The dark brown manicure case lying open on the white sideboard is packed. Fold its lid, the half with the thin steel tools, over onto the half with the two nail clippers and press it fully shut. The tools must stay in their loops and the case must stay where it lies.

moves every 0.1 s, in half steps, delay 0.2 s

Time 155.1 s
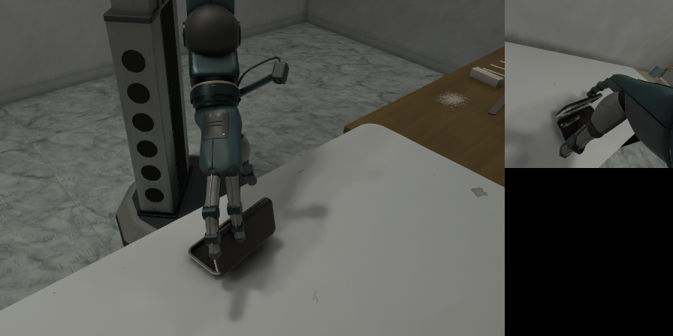C537 R495597349520598490487493401096t520479619i521595626m505644607e478485444

Rm500499501
R498498501501498502500t500499500m500499502
Rt500498499
Rt499498499
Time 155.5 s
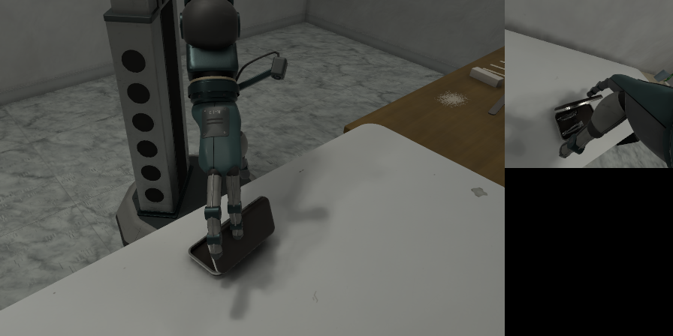C537 R494597350516599496492497400096t520479619i521595626m505644607e478484444

R498500501t498498499m499499501
R496502508501498502500t500499500
R491502516501494504500
R488504521499492508500t498499500m500500501
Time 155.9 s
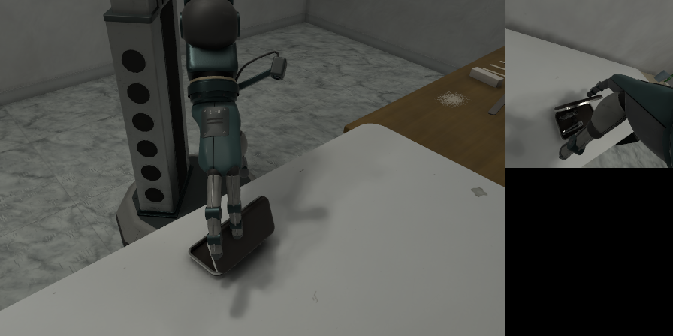C537 R494597350515599496492498400096t519477618i521595626m505643609e477484444

R484508526497490510500t496498499
R484512526497490510500t497498499
R486516525499490508500t498498499m500501500
R486518522500490510500m500501499
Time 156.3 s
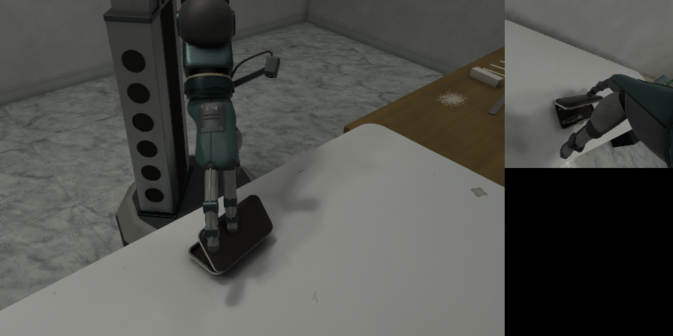C537 R491598355509599496499496400096t517479620i521595626m504643610e476481444

R489520520499490508500t500498499m500502499
R489520515499492508500t500498499
R490518510500492507500t500498499
R495510506t500498499m500501499
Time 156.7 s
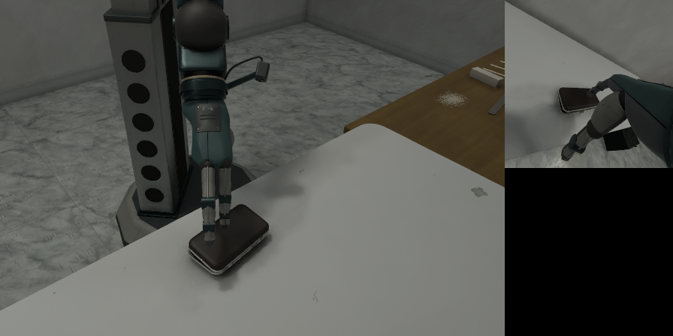C537 R488602359503600495506495400096t517477619i521595626m504645609e476481444

Rt500498499m500502499
hold
Rm500501499
R499502498t499498499m500502498
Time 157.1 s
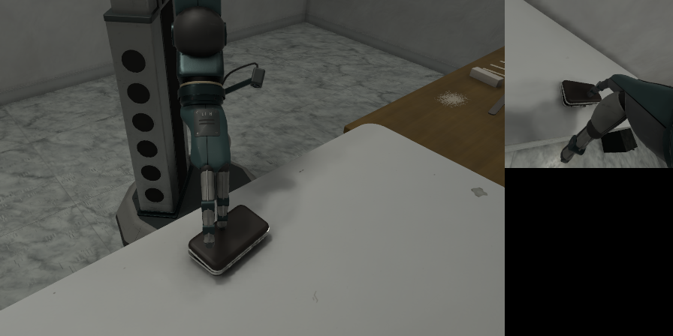C537 R487604361501600495509495401096t517475618i521595626m504647607e475482443

R499508498
R500512500m500501499
R500512500t500498499i500499501m500501500
R500510500i500499500
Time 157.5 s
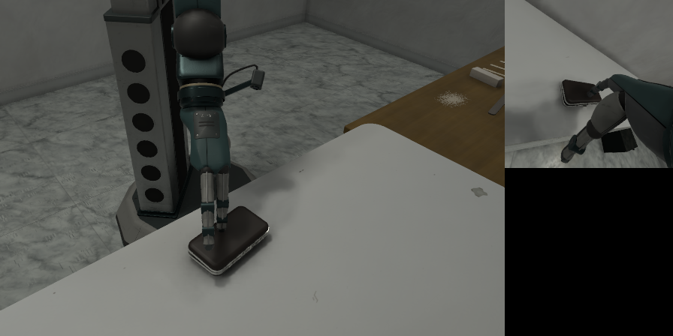C537 R487605360501600495509495401096t516476618i521594626m504649606e475483443

R500508503500500500500m500501499
Rm500502498
Rt500498499
hold
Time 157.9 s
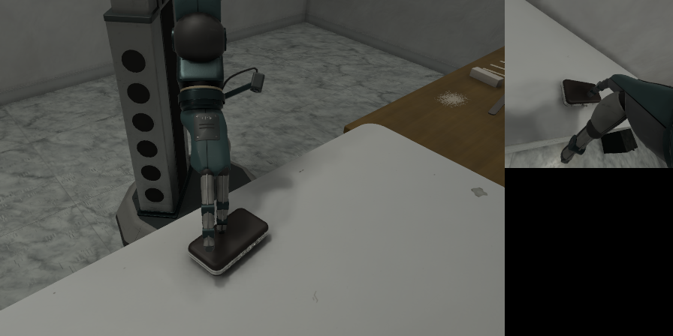C537 R487606360501600494509494401096t516475618i521594626m504650605e475484443

Rm500501499
Rm500501499
R500504500t499510504i500515497m500480514
R500492497500504497500t499502500i500528489m500471513
R501478494500508493500t499496496i500529486m500476509
R503472490498512490500i500516490
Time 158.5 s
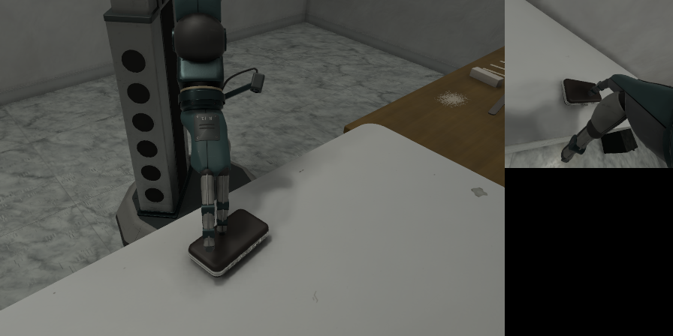C537 R487606360502600494508494400096t516480620i521609622m504634615e475484443

R505476489497516485500t497495496i500503497m500496499
R505484487496520483500t500498498i500497501m500497500
R505490487496522481500
R505494487495522479500
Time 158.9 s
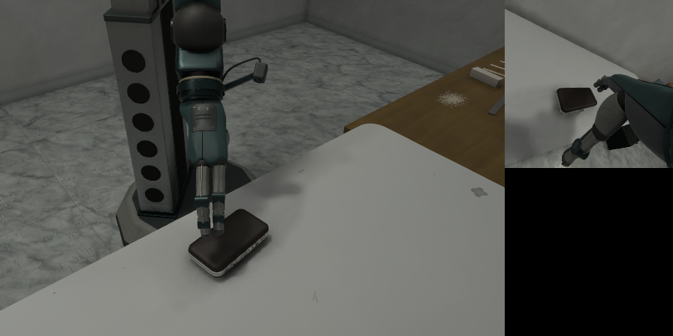C537 R488601358511599491495491400096t514473614i521622614m504622616e475481444

R504498488493522480500
R504500488493520480500
R505500487494520477500
R505502487494522477500
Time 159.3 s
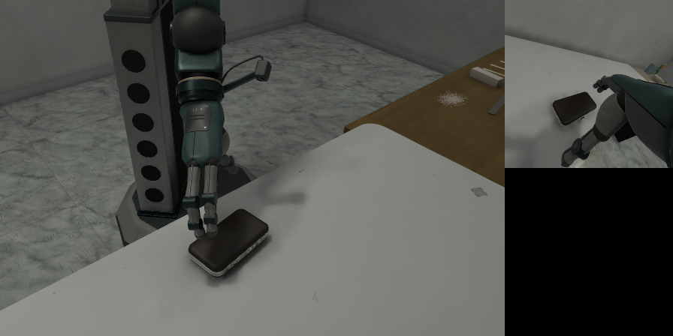C537 R489600355523596485480490403096t515472614i521621614m504621616e475482443

R502504486494520477500
R501506487495520479500
R501506487494520477500
R502508489494520477500
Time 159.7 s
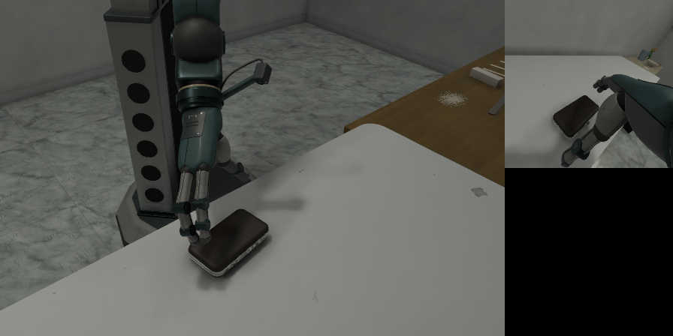C537 R491600351537590476462491408096t515472614i521621614m504621616e475486443

R500510490494518477500
R501512492493516480500
R500516493496514483500
R501516494498510487500
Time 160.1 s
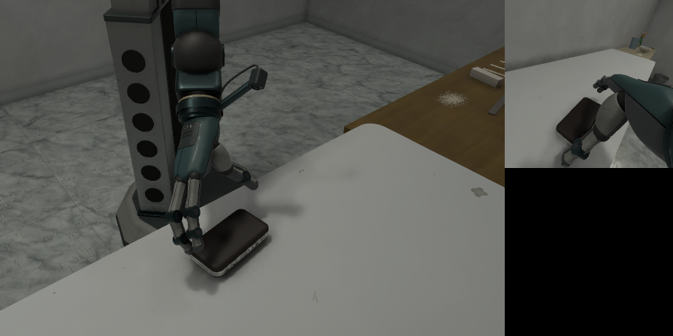C537 R492602349546583468450494414096t515472614i521621614m504621616e475489443

R499518498499508491500
R499512498497504495500
hold
R500500500500500500500
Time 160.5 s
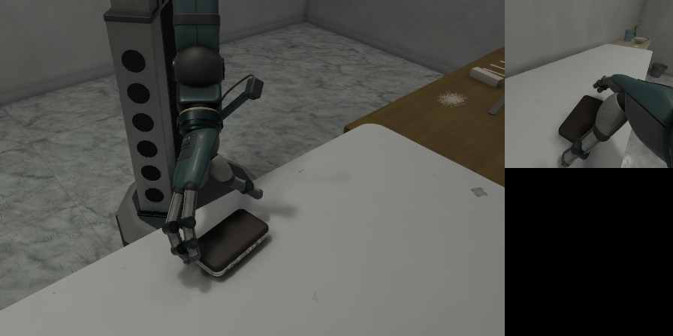C537 R492605348551578463443498418096t515472614i521621614m504621616e475495443

hold
hold
R500510497
R501520494500498503500
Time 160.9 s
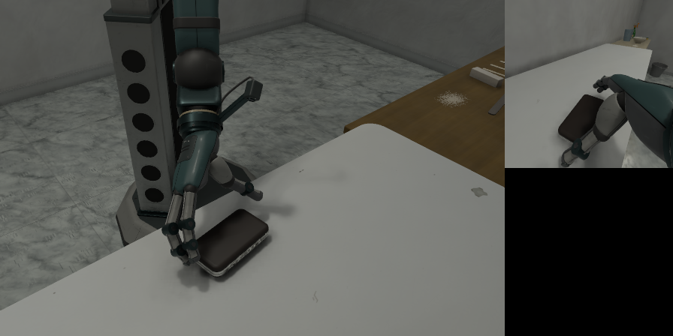C537 R492605348551577462443498418096t515472614i521621614m504621616e475496443

R499522496
R499516498
hold
R500502500
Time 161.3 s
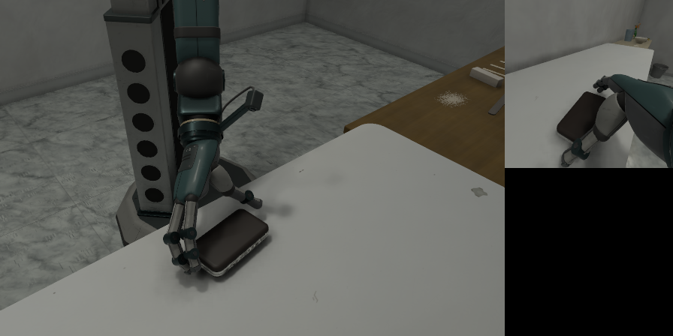C537 R492609347551578463444497417096t515472614i521621614m504621616e475501444

R500500500
hold
Rt500503502i500495504m500494504
R500500500t500512507i500489508m500488508
Ri500488508m500488508
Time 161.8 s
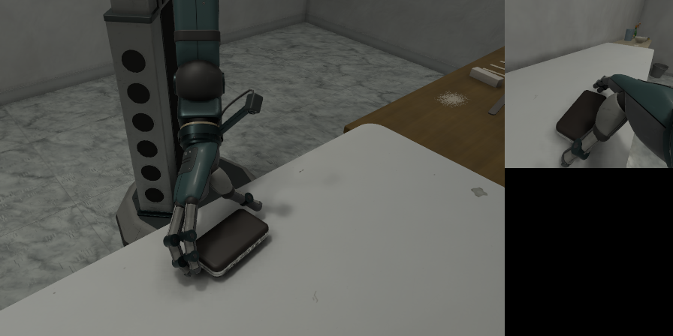C537 R492610347551578463444497417096t515472614i521621614m504621616e475501444

Ri500488507m500489506
Rt500501501m500494502
Rt500494496i500496501m499499499
Rt500497497m499500499
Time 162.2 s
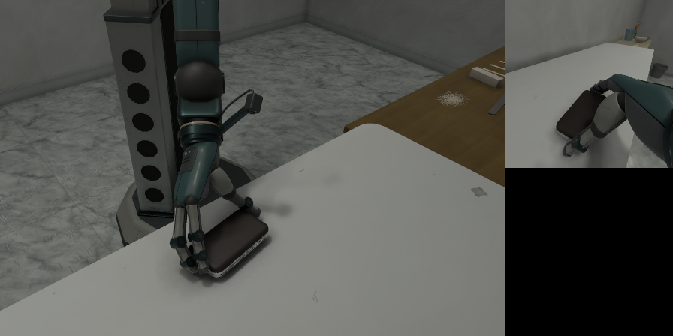C537 R492610347551578463444497417096t515482620i521610623m505609625e475501444

Rt500500499
Rt500505502i499500500m500496502
hold
hold
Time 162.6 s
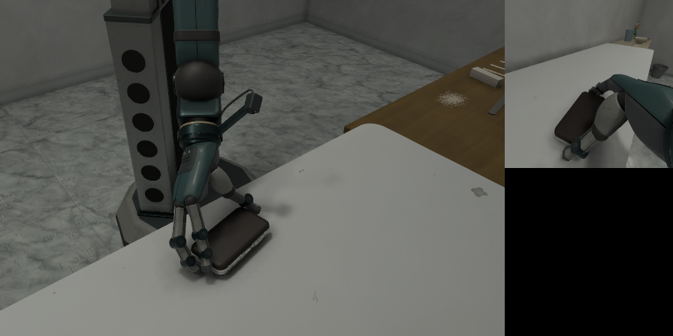C537 R492610347551578462444496417096t516478617i522605624m504608624e475501444

R502502499502498503500
R503502498505496507500t499502500m499499500
R505500497506492508500t499501500
R506500498506490513500
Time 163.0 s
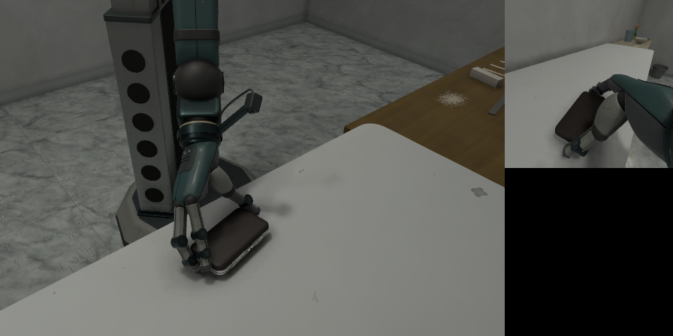C537 R492609347550578463445496417096t516480618i521606624m505606625e475501444

R508500497509486516500
R507500495510484518500
R507500495509482520500i500498501
R507500495508482519500
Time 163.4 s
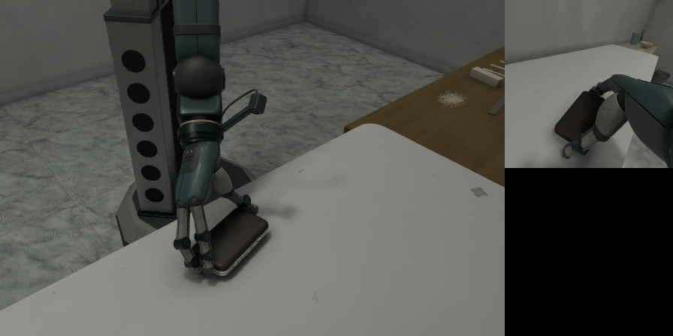C537 R492609347545584470451495413096t516479618i521606624m504606625e475500444

R507502495508482519500
R507502495508482519500
R506502498508480519500
R508502497505480518500
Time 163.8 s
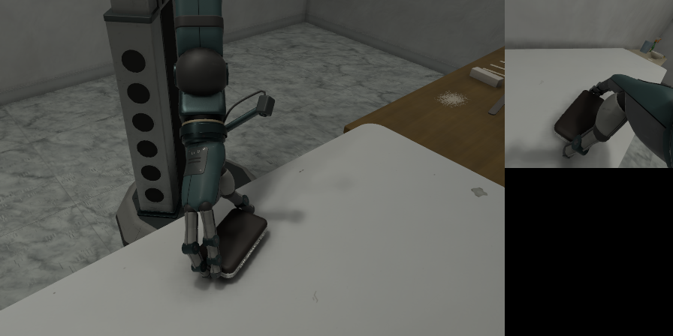C537 R493610346534592482465495406096t516480618i521607624m504606625e476501444

R507502495504480517500
R507502495504480517500
R508502497504480517500
R508502497503480518500
